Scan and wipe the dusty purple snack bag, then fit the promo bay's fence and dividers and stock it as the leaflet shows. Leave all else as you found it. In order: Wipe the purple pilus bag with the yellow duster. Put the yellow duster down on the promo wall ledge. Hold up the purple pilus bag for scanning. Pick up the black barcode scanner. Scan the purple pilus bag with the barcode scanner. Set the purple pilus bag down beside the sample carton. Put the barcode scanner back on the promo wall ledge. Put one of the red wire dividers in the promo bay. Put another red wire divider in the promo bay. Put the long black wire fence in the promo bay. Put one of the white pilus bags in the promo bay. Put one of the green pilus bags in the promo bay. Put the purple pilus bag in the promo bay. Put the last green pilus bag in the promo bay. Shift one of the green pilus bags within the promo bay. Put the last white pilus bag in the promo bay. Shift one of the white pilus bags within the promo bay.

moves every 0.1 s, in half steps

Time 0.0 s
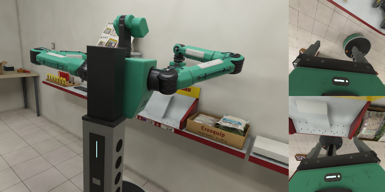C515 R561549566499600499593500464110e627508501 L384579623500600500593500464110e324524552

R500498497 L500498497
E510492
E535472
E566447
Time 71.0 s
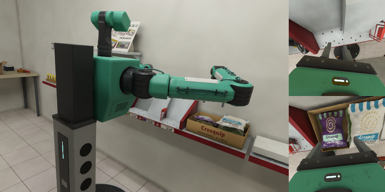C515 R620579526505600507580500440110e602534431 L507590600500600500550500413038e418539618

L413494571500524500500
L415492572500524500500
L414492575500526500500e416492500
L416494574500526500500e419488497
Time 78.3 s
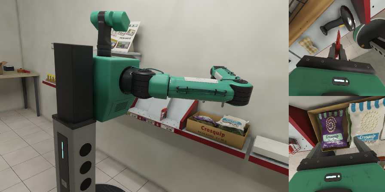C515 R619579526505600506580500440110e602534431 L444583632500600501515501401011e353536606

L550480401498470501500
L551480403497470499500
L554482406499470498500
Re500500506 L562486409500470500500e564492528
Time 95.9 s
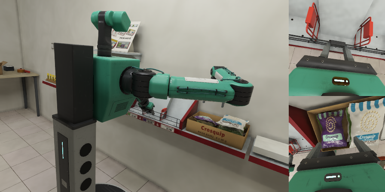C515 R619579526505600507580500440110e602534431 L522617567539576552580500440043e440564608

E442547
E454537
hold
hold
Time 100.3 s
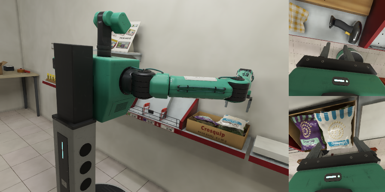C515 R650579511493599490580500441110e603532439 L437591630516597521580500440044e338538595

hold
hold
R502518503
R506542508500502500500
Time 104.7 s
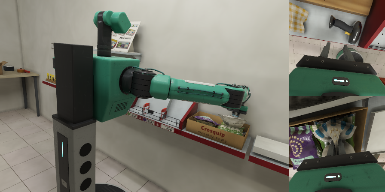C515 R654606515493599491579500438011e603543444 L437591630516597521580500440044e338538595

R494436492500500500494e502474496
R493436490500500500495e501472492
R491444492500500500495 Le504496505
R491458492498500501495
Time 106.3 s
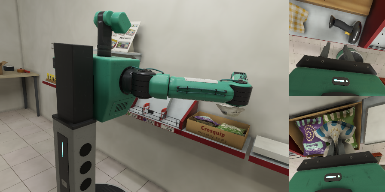C515 R643583515501600502579500438010e603535432 L437591630516597521580500440044e338537595

R414458545527500480500
R412472559527498480500
R415484566528498481500
R413488567528498481500
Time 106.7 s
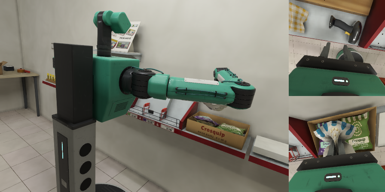C515 R627579526515597519579500439010e601535424 L437591630516597521580500440044e338537595

R415490566528500481500
R411488569527500480500e505502516
R411488569527498480500e506498525
R413486567527498480500
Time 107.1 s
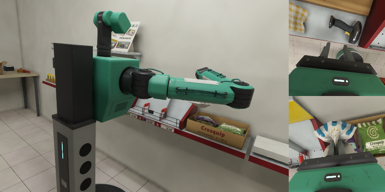C515 R607577542531586540579500439010e602536427 L437591630516597521580500440044e338537595

R412486566528498481500
R414488565528498481500
R415490563526498481500
R415492563524500482500e502516583
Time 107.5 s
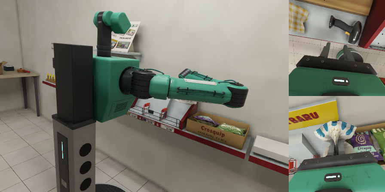C515 R589574556542572556580500440010e603539439 L437591630516597521580500440044e338537595

R417496562521500484500e500516587
R424506559518500487500e496520588
R450532540511500492500e494530562
R478556521506498495500e494536529
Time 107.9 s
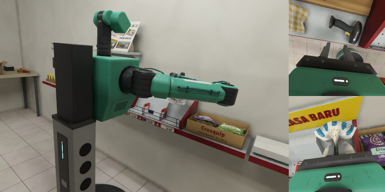C515 R576577567547562562580500440010e602543456 L437591630516597521580500440044e338537595

R497576510505498496500e496542508
R505584506e494544505
R506582508502500499500e494544505
R504570509502500499500e493536508
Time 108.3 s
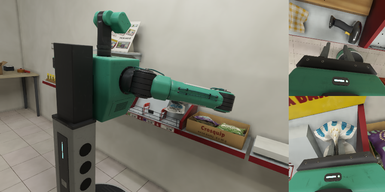C515 R576596570548560564580500440010e601552457 L437591630516597521580500440044e338537595

R506558508e493530508
R505546506502500499500e495524506
R501526502e496514505
hold
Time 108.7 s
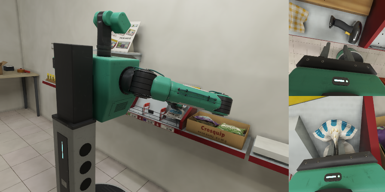C515 R577604571549558565580500440010e600557458 L437591630516597521580500440044e338537595

R502498499
hold
hold
hold
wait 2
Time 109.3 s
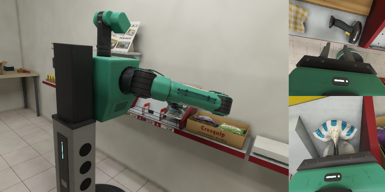C515 R577604571549559565580500440010e600557458 L437591630516597521580500440044e338537595

R502500499500500500540
R502500499500500500540
R500500497500500500540
R499498498501500502540
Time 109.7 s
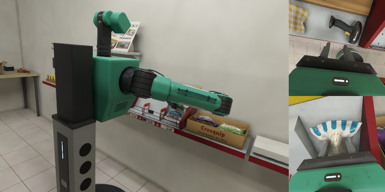C515 R577605571549559565580500440057e600557458 L437591630516597521580500440044e338537595

R499498498501500502540
R500498497500500500532
R500498497
hold
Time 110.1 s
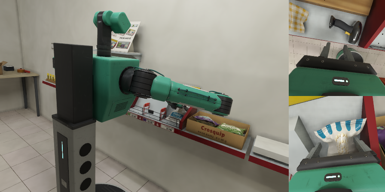C515 R577605571548559565580500440110e600557458 L437591630516597521580500440044e338537595

hold
hold
hold
R492490489
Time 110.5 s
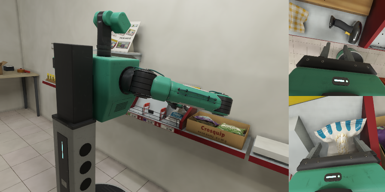C515 R577605571548559565580500440110e600557458 L437591630516597521580500440044e338537595

R482478476
R475466464
R473462458
R475454454495500504500e507472482
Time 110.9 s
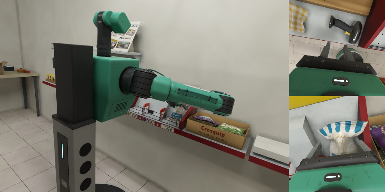C515 R573600566548559565580500440110e601556455 L437591630516597521580500440044e338537595

R477446450489500508500e510460477
R484446452486500511500e507460480
R490454457486500511500e506462481
R497470472490500507500
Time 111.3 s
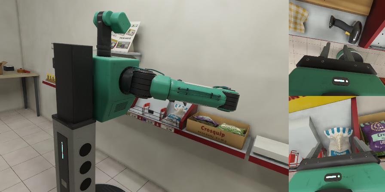C515 R569588555544567559580500440110e602547450 L437591630516597521580500440044e338537595

R499486488495500504500
hold
hold
hold
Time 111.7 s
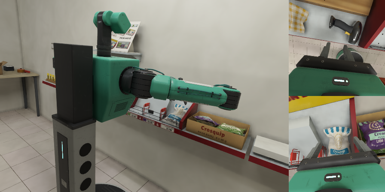C515 R569586554543569558580500440110e603546449 L437591630516597521580500440044e338537595

hold
hold
R503500498
hold
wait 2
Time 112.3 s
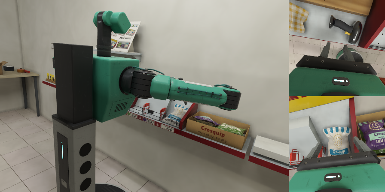C515 R569587554543569558580500440110e603546449 L437591630516597521580500440044e338537595

hold
R517492482495500504500
R538486464489500508500
R560480447482500513500
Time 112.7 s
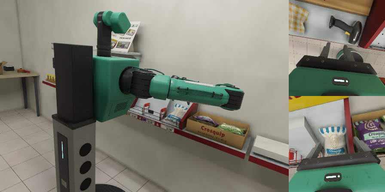C515 R574585550540574554580500440110e603544444 L437591630516597521580500440044e338537595

R576478438478500517500
R589480436476500518500
R593488438474500519500e491474432
R595496444476502518500e492482449
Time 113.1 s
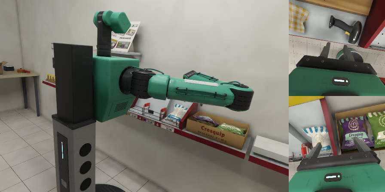C515 R593582537529587539580500440110e602538427 L437591630516597521580500440044e338537595

R599500446476502518500e494486465
R599502446474500519500
R596500445473500518500
R596500445475500516500
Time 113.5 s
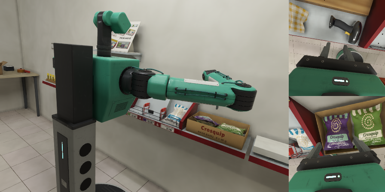C515 R614582525516596522580500440110e600536421 L437591630516597521580500440044e338537595

R596502448475500516500
R597506450476500518500
R597510453474500519500e509496538
R596520458473502518500e512496553
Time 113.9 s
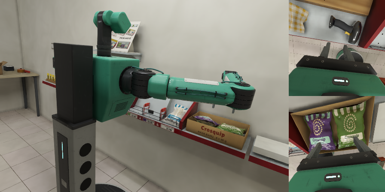C515 R635584515501600504580501440110e601536424 L437591630516597521580500440044e338537595

R594528465474502515500e512500569
R575528477478500511500e509504566
R551522484486500508500
R526510491492500503500
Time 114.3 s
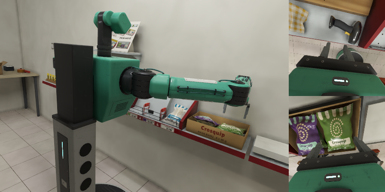C515 R650590511492599491580501440110e603536436 L437591630516597521580500440044e338537595

hold
R499498498
hold
hold
hold
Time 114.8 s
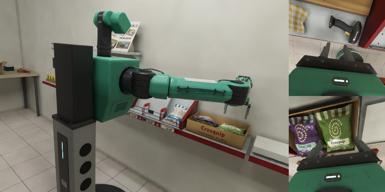C515 R650590511493599490580500440110e603536438 L437591630516597521580500440044e338537595

R498498501
hold
hold
hold
R501516504
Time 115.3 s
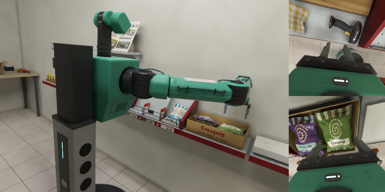C515 R650590511493599490580500440110e603536438 L437591630516597521580500440044e338537595

R502538509
R505562514500502500500
R506576515
R505574514
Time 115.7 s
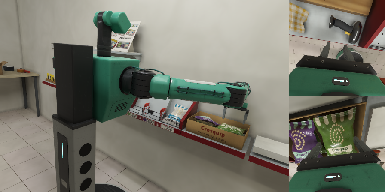C515 R652602514492599490579500439110e603541442 L437591630516597521580500440044e338537595

R502560509
R500552503e500518520
R500548500e498514514
R499542498
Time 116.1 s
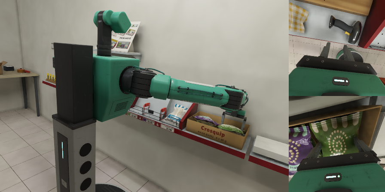C515 R652614515492599490580500439110e603545445 L437591630516597521580500440044e338537595

R499538498499502498500
R499524498
R499514498500500500500
R499508496501500502490
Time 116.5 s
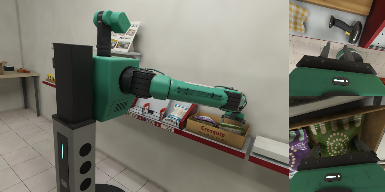C515 R652619515493599490579499439110e603547446 L437591630516597521580500440044e338537595

R499508496500500500490
R499508496500500500490
R498506497500500500490
R499506496500500500490
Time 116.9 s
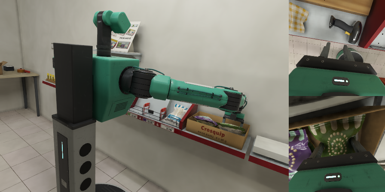C515 R652619515493599490579500439091e603547446 L437591630516597521580500440044e338537595

R499506496500500500490
R499506496500500500490
R498506497500500500490
R498506497501500502490
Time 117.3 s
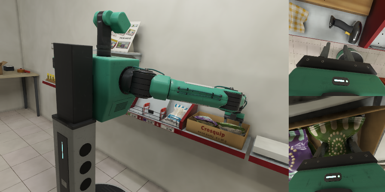C515 R652619515494599490579499439074e603547446 L437591630516597521580500440044e338537595

R499506496501500502490
R499506496498502501490
R498506497498502501490
R498508497500500500490
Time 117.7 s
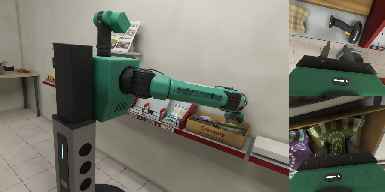C515 R652619515493599490579500439059e603547446 L437591630516597521580500440044e338537595

R499508496500500500490
R499506496500500500490
R498506497500500500490
R498508497500500500490
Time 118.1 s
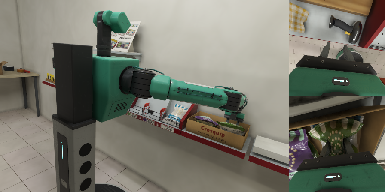C515 R652619515493599490579499439045e603547446 L437591630516597521580500440044e338537595

R499508496500500500490
R499508496500500500490
R499508496500500500490
R499508496500500500490
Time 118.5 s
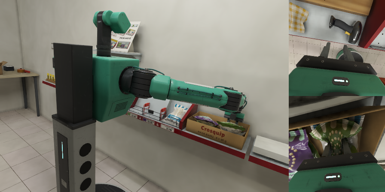C515 R652619516493599490579499439033e603547446 L437591630516597521580500440044e338537595

R499508496500500500490
R498508494500500500490
R498508494500500500490
R499508496500500500490
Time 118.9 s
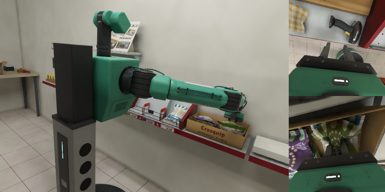C515 R652618516493599490579500439024e603547446 L437591630516597521580500440044e338537595

R499508496500500500490
R500500493500500500490
R498484491500500500490
R498466491500500500491
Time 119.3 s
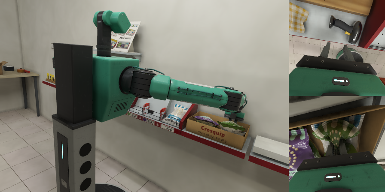C515 R652617515493599491579500439017e603546445 L437591630516597521580500440044e338537595

R497452492500500500491
R494440492500500500493
R493434490500500500493e502470489
R492438489500500500493
